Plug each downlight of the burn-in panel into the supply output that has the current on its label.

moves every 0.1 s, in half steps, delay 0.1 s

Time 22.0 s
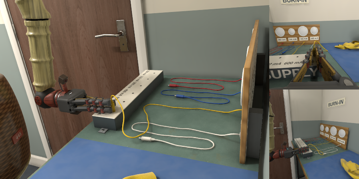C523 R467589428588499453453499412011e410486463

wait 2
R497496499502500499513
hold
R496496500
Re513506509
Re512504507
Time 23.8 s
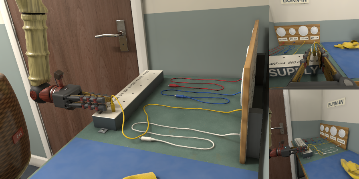C523 R463586431589504454454500411024e407479466

R487424506516500528500
R496422505517500534500
R515432509518502536500
R536448515518502536500
R566468525518502536500
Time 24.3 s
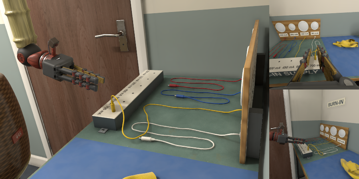C523 R461569434584533457454500411024e391442456

R586482530518504536500
R599492536518504536500
R602496537520504535500
R604498536520502535500
R600498533519502533500
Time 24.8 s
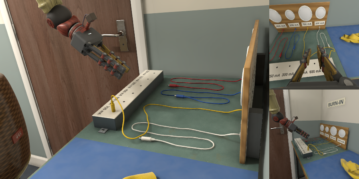C523 R483566443566565462451499413024e394427448

R593498533518502531500
R584498532517502530500
R580498529517500527500
R578498529516500525500
R577500527516502525500
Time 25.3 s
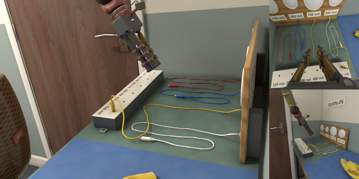C523 R508566452544586473449499414024e413427448

R575510528518502529500
R573522529520500532500
R557542523523500533500
R537558514523500533500
R516566506520500528500
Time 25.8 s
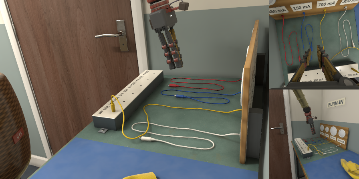C523 R529571459518598488448499415024e433441447

R503562501516500521500
R494548499511500514500
R495530496
R496514498503500501500
hold
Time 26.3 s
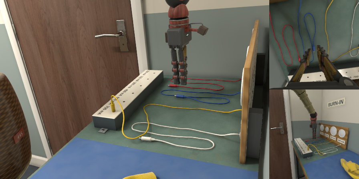C523 R532586460500600500448500415024e444457444

R497500499
hold
hold
hold
R497514499500498500495
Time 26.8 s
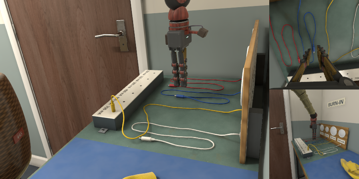C523 R532587460500600500448500415024e445458444

R497534499
R497550499
R500548500500498500500
R496536498
R493520493
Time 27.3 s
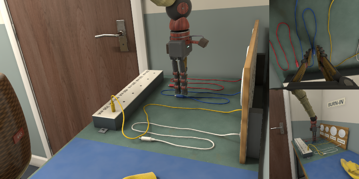C523 R532597461500600500449500414019e448464445

R489504486
R485498481
R484500479
R488504481
R492510488
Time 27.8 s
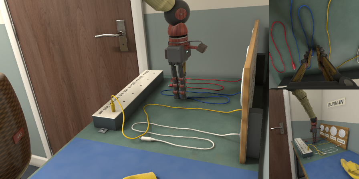C523 R530599458501600500449500414019e448463443

R494512494
R496512498
hold
hold
hold
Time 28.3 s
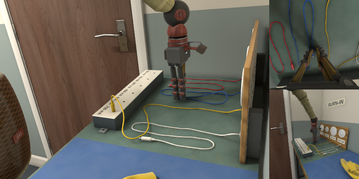C523 R529599457500600500449501414018e448464443

hold
hold
hold
hold
hold
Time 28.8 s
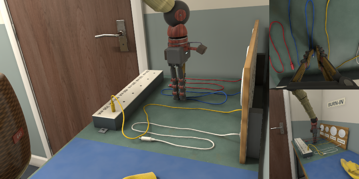C523 R529599457500600501449501414018e448464443

hold
hold
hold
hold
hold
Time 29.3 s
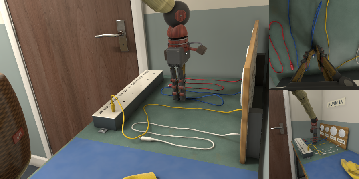C523 R529600457500600500449500414018e448464443

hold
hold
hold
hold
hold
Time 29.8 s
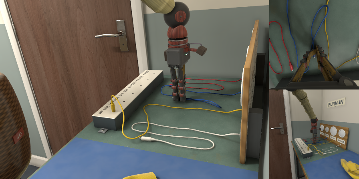C523 R529600457500600500449500414017e448464443

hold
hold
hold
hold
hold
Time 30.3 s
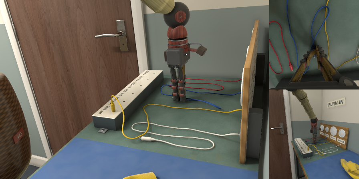C523 R529600457500600500449500414016e448464443

R496492498500500500504
R496484498
R487476501
R475470506
R459472517
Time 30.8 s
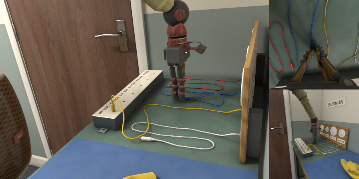C523 R528598457500600500449500414020e447462443

R447480525
R450488522
R465490515
R483494506
R491498501
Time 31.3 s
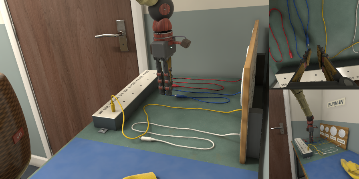C523 R518594462500600500449500414024e441453446

hold
hold
hold
R493508500500498500500
R490522499500496500500
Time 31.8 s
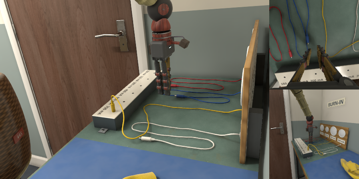C523 R517594462500600500449500414024e441453446

R491530501500496500500
R498526501502496499500
R508514505
R514504507
R519496511
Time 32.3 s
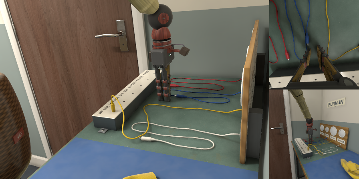C523 R517601463500600500452500412024e443457447

R521496510
R526496507
R527498502
R528498492
R533496481
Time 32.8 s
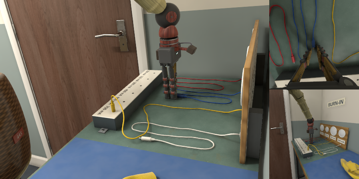C523 R524601466500600500452500412024e445461448

R531496478
R528496480
R517496486
R511494491
R502496496
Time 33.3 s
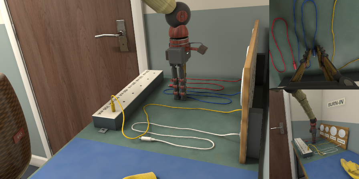C523 R531601461500600500452500412024e448466446

hold
hold
hold
R501498497
R501498497500500500476
hold
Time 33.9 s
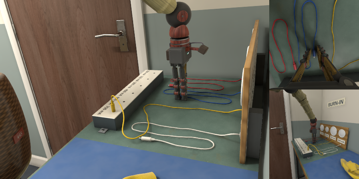C523 R531601461500600500452500412024e449467445

R499496498
hold
hold
hold
hold
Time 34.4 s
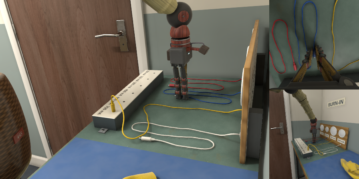C523 R532601461500600500452500412012e449467445

hold
hold
hold
R497486499499500498500
R497474499497500495500
